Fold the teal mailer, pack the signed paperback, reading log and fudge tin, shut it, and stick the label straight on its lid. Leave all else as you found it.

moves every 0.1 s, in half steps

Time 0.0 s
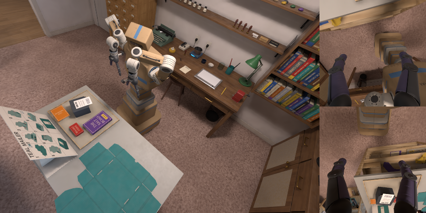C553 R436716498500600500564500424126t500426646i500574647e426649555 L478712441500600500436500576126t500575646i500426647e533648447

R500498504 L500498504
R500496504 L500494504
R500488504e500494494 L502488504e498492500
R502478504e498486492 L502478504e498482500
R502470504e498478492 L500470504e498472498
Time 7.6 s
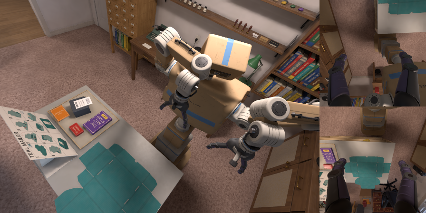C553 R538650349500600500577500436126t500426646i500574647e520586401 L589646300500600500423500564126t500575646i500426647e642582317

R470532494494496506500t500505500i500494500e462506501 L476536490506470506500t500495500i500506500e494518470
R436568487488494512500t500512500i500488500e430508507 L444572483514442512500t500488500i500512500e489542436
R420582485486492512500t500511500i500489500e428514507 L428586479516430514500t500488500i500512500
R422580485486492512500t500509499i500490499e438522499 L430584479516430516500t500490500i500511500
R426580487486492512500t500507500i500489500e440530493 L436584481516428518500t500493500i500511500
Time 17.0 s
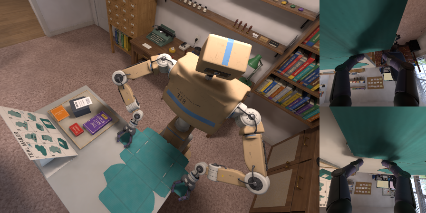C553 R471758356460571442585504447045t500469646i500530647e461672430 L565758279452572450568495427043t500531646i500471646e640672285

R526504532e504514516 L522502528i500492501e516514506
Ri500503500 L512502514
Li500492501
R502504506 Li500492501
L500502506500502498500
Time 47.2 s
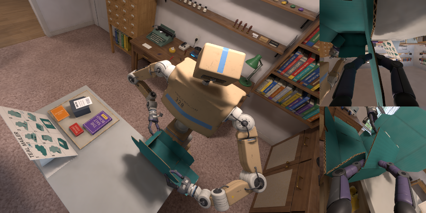C553 R526739367514515402426436479024t500478642i500519642e480704468 L544732301422535552445503417000t500506645i500493645e647689289

Rt500507500i500493500
Rt500503501i500499502
Rt500501501i500500501
Rt500499501i500502502
Rt500499501i500504502
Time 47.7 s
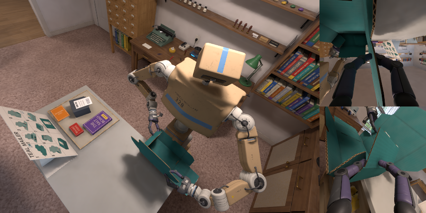C553 R526740367514515402426436479026t500478645i500521644e480704469 L544732301422535552445503416000t500506645i500493645e647689289

Rt500498500
hold
Rt500499500i500501500
Ri500501500
R502498502502496500500t500498501i500502501
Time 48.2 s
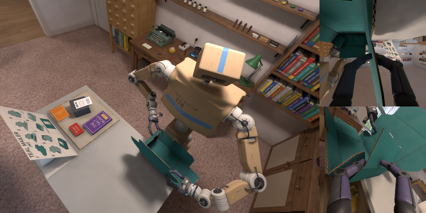C553 R526740367514515402426436479033t500476645i500526646e480704469 L544732301422535552445503417000t500506645i500493645e647689289

R502496506506490502500t500491501i500508501
R502494510510486502500t500482501i500516501 Li500533479
R502496514514482502500t500480500i500518500
R502496514514482500500t500483500i500515500
R500494512512482500500t500488499i500511499
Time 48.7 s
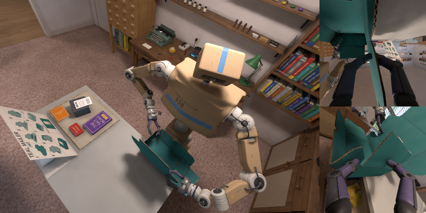C553 R526739370526524407430438464072t500456646i500544647e473696470 L544732301422535552445503417000t500506645i500493645e647689289

R500496512510482502500t500491499i500507499
R502496512510484502500
R504496512510486502500t500497500i500502500
R502498510508486504500t500506501i500492501
R502500510506488506500t500513500i500483500 L504506504
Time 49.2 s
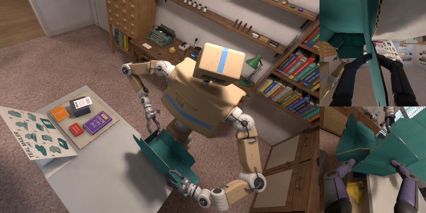C553 R526739373538533414438440450084t500450646i500551646e468688471 L544732301422535552445503417000t500506645i500493645e647689289

R502498510504488506500t500519499i500474498
R504498510504488504500t500517498i500475497
R504498510504490504500t500506500i500489499
R504498510504490506500t500496501i500504501
R502500510506488506500t500493502i500512503
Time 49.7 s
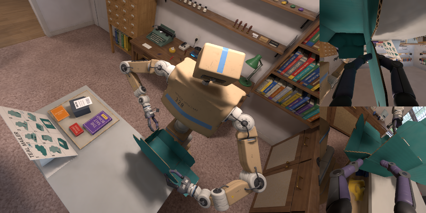C553 R527740376544539419446439441043t500467645i500526645e466684471 L544732301422535553445503417000t500506645i500493645e647689289

R502500510506488506500t500487501i500522502
R502498510504490506500t500489500i500523500
R502498508504492504500i500521499
R502500504502494502500i500514499
hold
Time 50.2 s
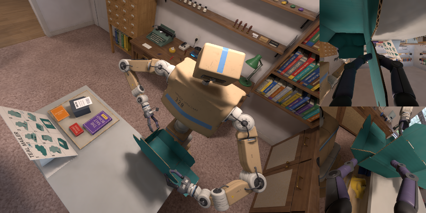C553 R527740378549544425454439435084t500453646i500554646e465681471 L544732301422535553445503417000t500506645i500493645e647689289

Ri500502499
Ri500499500
Ri500496500
Ri500494500
R502498504i500493500
Ri500493501
Ri500494501
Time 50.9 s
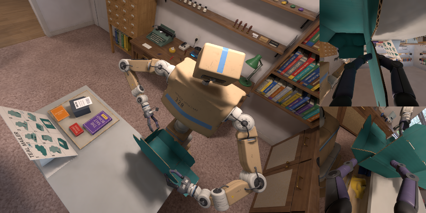C553 R527740378549543425454439435081t500453646i500550646e465681471 L544732301422535553445503417000t500506645i500493645e647689289

Ri500495501
Ri500495501
Rt500497500i500499500
R506502502500502500500
R510504506t500496500i500503500
R512504508500504500500t500497500i500504500
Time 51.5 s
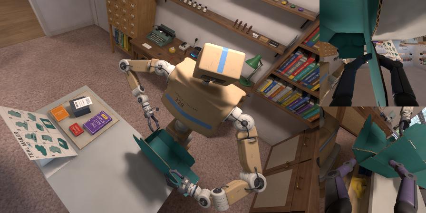C553 R528741379549543424454439435081t500450646i500548646e465681471 L544732301422535553445503417000t500506645i500493645e647689289

R512504508500504500500i500504500
R512504508500504502500t500496500i500506500 L504504502
R512504508500504500500t500498500
R512504506498504500500t500495500i500507500 L502502502
R514504504498504500500t500497500i500505500
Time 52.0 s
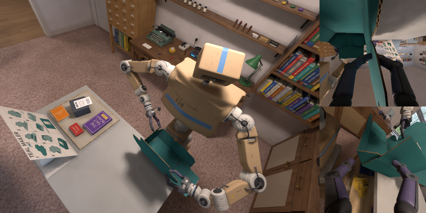C553 R530742381545543422451439438094t500445646i500556647e467684473 L544732301423535553445503417000t500506645i500493645e647689289

R518504500492514496500t500496500i500505500
R522504496484528490500t500497500i500504500 L502502502
R524504492480538486500t500497500i500504500 L502500502
R524502488478542484500t500500499i500499500e564586497
R516500488480536488500t500505500i500494501e560572493 L502500502
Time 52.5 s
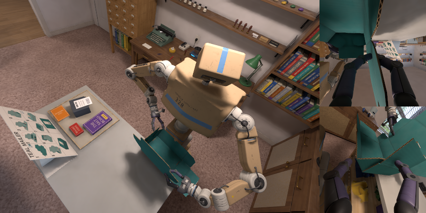C553 R535743378528528408431439461106t500441646i500563646e477699473 L544732301423535553445503417000t500506645i500493645e647689289

R510498490486526494500t500512501i500484502
R504494490492516496500t500519500i500472501 L502498500
R500492492494512498500t500523499i500464499
R498492492496510498500t500523497i500464495
R498492492496510498500t500514498i500476496 L500496502
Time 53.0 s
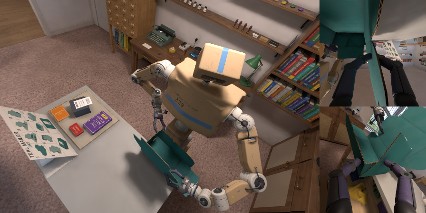C553 R535742376513519403424439478049t500466646i500531647e485707473 L544732301423535553445503417000t500506645i500493645e648689289

R496492488496504500500t500504499i500490498
R490492482498498502500t500500501i500501500
R484492478498494504500t500486501i500520501
R482492480498494504500t500497501i500510501
R482496484496496504500t500488500i500520500
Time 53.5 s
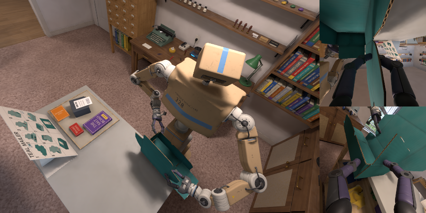C553 R532741371514517402425438479059t500460646i500536647e483707471 L544731301423535552445503417000t500506645i500493645e648688289

R484496488494498506500t500496500i500510500
R484496488494498506500t500493500i500512500
R484496488494498504500t500498500i500503500
R482496486494496504500t500505500i500490500
R480498488496496504500t500508499i500485499
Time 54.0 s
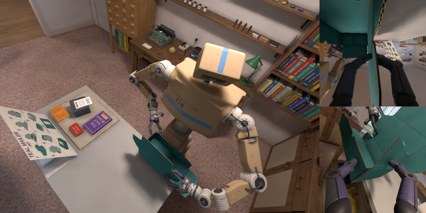C553 R528740367515512402428434480075t500454646i500546646e481705469 L544731301423535552445503417000t500506645i500493645e648689289

R486498492498496502500 L500504502
R494498496t500507500 L500508504500498500500
Rt500508500i500493500 L502510504
Ri500493500
Ri500492500
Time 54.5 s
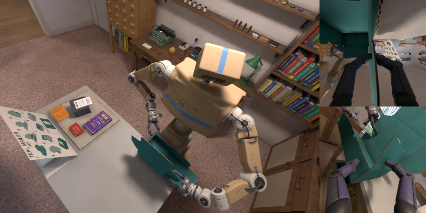C553 R526740366517512402429433479062t500460646i500538646e479704468 L544731301422534552446503416000t500506644i500493645e648689290

Rt500507499
Rt500506499
Rt500504500i500495500
Rt500503500i500496500
R502498498504500502500t500501500i500499500 L504508508496500498500
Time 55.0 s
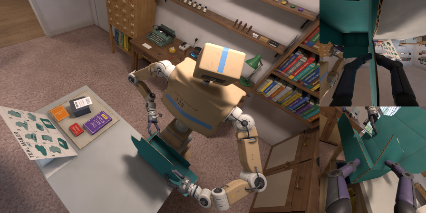C553 R526740366517512402429433480060t500461646i500538647e479704468 L544731301422534552446503416000t500506644i500493645e648689290

R504496496510498502500t500499500i500501500 L506508512492502500500
R506496494514496502500t500499500i500501500 L508510514492502502500
R508496494514494502500t500502500i500498500 L510510514492502504500
R508496494516494502500t500507500i500489499 L508510512494502502500
R508498494518494500500
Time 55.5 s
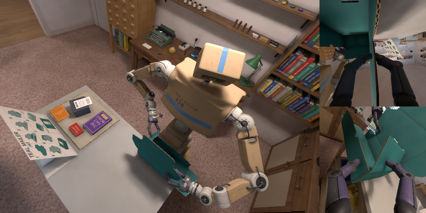C553 R526740365519523405431435470061t500461646i500539646e476702467 L545731302421535550445495417000t500506644i500493645e650689290

R510500492520494500500
R510502492520496498500
R508504494524502492500e484494476
R508506496528508486500
R506508498530518480500
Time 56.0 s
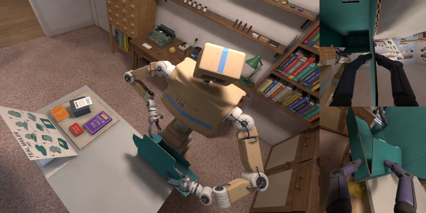C553 R528741364520541411427445459053t500466646i500535646e473700463 L546731302421535551444495417000t500506644i500493645e650689290

R502510500530528476500
R500508502524528478500
R500506506516524484500t500505499i500491499
R500504506508516490500
R500506506i500490499
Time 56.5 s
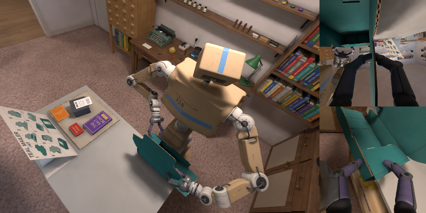C553 R528742363510553416412465467050t500467645i500534646e478706460 L546731303421535551444495417000t500506644i500493645e650689290

hold
hold
Rt500504500
R498506508508498500500
R498504510518488504500
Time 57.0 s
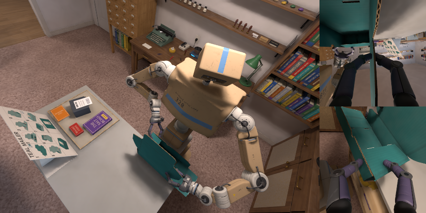C553 R528742364511555417414464465049t500468646i500534647e477706460 L546731303421535551444495417000t500506644i500493645e650689290

R498502510526478508500t500505499
R500502512528474510500i500489498
R496502514528470512500
R492502516528464516500t500499500i500495499e434370381
R484504516530458518500t500496501i500502501e456368381
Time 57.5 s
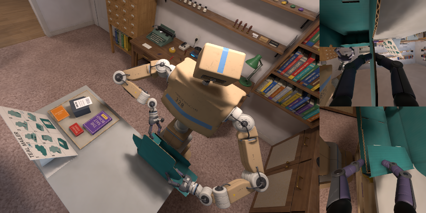C553 R527741366523573436433464435042t500471645i500530646e460683439 L546731303421535551444495417000t500506644i500493645e650689290

R480506516530448520500t500493501i500506501e477382406
R474506516526434524500i500506501e491404438
R472504512520424528500t500498500i500504501e499422450
R476504504514428530500
R484502496506436532500t500502500i500498500
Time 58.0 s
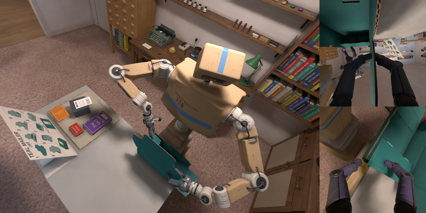C553 R522742368531588465492466406054t500465646i500536646e457660422 L546731303421535551444495417000t500506644i500493645e650689290

R490502492500442532500t500509498i500485498
R494502490496444534500t500517496i500474494
R498502488490442534500t500525492i500463487
R500504488484438536500t500519494i500468489
R498504488477438538500t500509498i500481495e518488464
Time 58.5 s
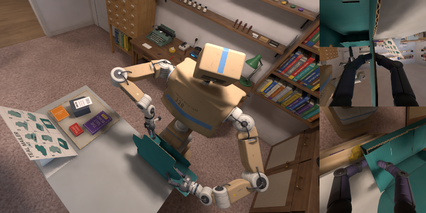C553 R521742364520593468552462424020t500480643i500517642e462654410 L546731303421535551444495417000t500506644i500493645e651689290

R500508484480444534500t500506499i500490498
R504512482494466524500t500501500i500499501
R506516484508486516500t500492502i500512504
R508516488512494514500t500487503i500518505
R510518492512496514500t500487502i500519504
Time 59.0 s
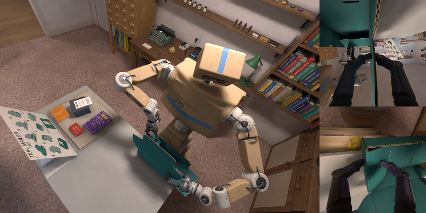C553 R522745360510595471574474438041t500470646i500528646e469651399 L546731302421535551444495417000t500506644i500493645e650689290

R510518496512496514500t500490501i500515502
R506522498514498514500t500498500i500507501
R504532502516500516500t500502500
R500534502514500518500t500505500i500501500
R498526504512500516500t500501500i500498500
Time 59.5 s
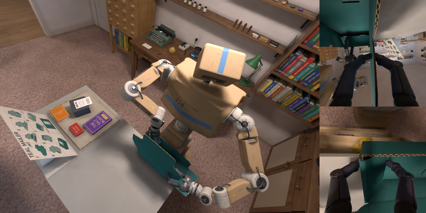C553 R523752359496599484578492437055t500467646i500539647e482653386 L546731302421535551444495417000t500506644i500493645e651689290

R496516506510500512500t500504499i500490498
R498510506508500508500t500504499i500490499
R496508506506500508500t500505499i500490499
R496508506504500508500t500504499i500491499
R496506506504500506500t500504500i500492499
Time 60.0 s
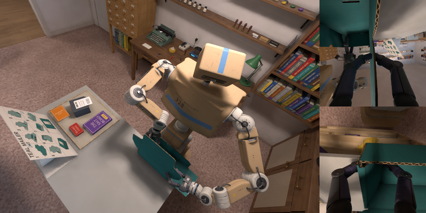C553 R522755360489599490578502437040t500473645i500530646e488655381 L546731302421535551444495417000t500506644i500493645e651689290

R496502506504500504500t500504500i500493499
R496500506504500506500t500504500i500493499
R496500506504500506500t500504500i500493499
R496498508i500493499
R496498508t500503500i500493499
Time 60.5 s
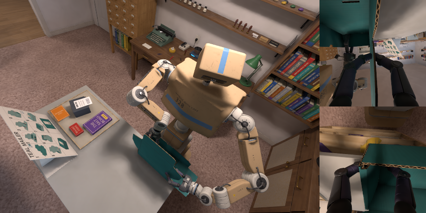C553 R521756361485599493578507437031t500479645i500526646e491655380 L546731302421535551444495417000t500506644i500493645e651689290

R494496508498500498500t500503500i500493499
R494496508496500494500i500493499
R492494508490500488500t500502500i500491499
R492494510482498480500t500503500i500489498e437498547
R492494510476498474500t500504499i500488497
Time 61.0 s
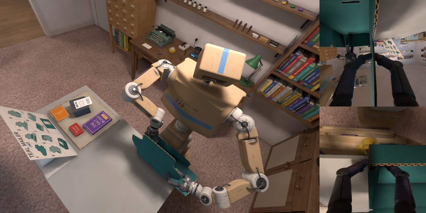C553 R520755362497599483578492438026t500483645i500525647e482655386 L546731303421535551444495417000t500506644i500493645e651689290

R492492510476500472500t500505498i500486496
R494492508480500476500t500506498i500485495
Rt500506498i500484495
R502498502502500504500t500507498i500483495
R506502500522500526500i500482494
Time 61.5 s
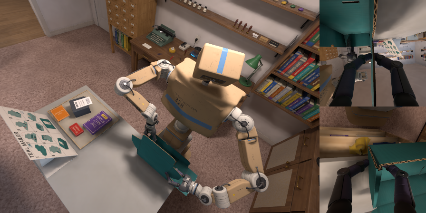C553 R519755363505597476577481439022t500485644i500523646e471658397 L545731303421535551444495417000t500506644i500493645e651689290

R506502498533500538500t500509497i500481494
R506502498530502534500t500510496i500480493
R502502502518502524500t500512495
R498502504508500510500t500515494i500482495
Rt500516493
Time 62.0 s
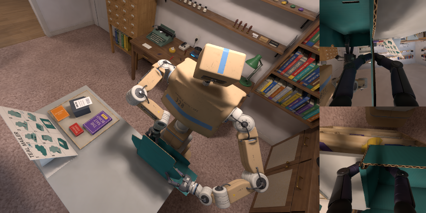C553 R520755362485599493578508437021t500482646i500520644e490654380 L545731303421535551444495417000t500506644i500493645e650689290

R496502506t500517492i500481495
Rt500511496i500488497
R496500506t500502500i500498500
Rt500501500i500499500
hold
Rt500501500
hold
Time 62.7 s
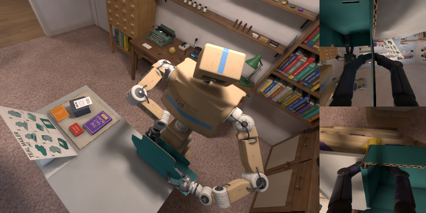C553 R519754362484599493578508437024t500482646i500522644e490654380 L545731303421535551444495417000t500506644i500493645e650689290

Ri500496500
R500502502500498500500t500498499i500499500
R500504494498496498500t500497499
R498506490496496496500t500499499i500497500
R498504494t500499500i500503502
R498502500t500508498i500495500
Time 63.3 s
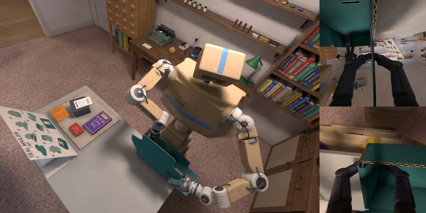C553 R519756360486599492579506439028t500478646i500523645e489655381 L545731303421535551444495417000t500506644i500493645e651689290

R498502502502498502500t500517494i500481494
Rt500525489i500467485
R498500504502500502500t500526488i500464482
R496500506t500527487
R496498504t500526488i500470485
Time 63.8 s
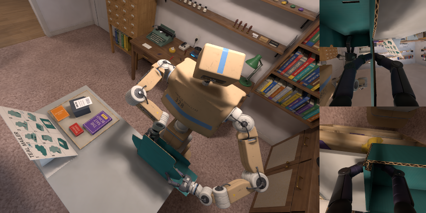C553 R518756361485599493579508440002t500488643i500507640e489655381 L546731303421535551444495417000t500506644i500493645e651689290

R498496502t500524488i500480491
R498496504i500479490
R498498504i500478489
Ri500476487
hold
hold
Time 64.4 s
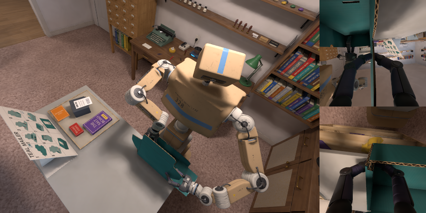C553 R518756361485599493579508440003t500490644i500509642e489655381 L546731303421535551444495417000t500506644i500493645e651689290

R498496504494500494500e482496512
R494492506480500476500
R492488508474500468500
R494488508480500476500
R498492506488500488500t500520489i500474485
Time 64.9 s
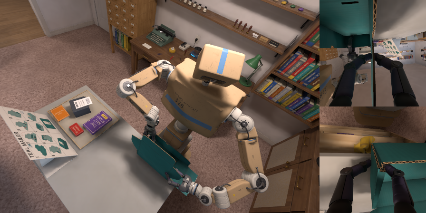C553 R517755362502598479579486440003t500491644i500511643e474656393 L545731302421535551444495417000t500506644i500493645e651689290

R502494502
R504498500504500504500
R506504498520500522500e567484433
R506506496526500532500t500519489i500475485
R504500498516500522500
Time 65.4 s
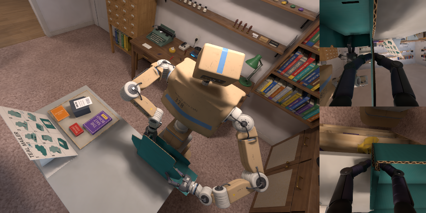C553 R517756362490599489580501440003t500490644i500510643e484654384 L545731303421535551444495417000t500506644i500493645e651689290

hold
Rt500521488i500475486
hold
hold
Li500534477
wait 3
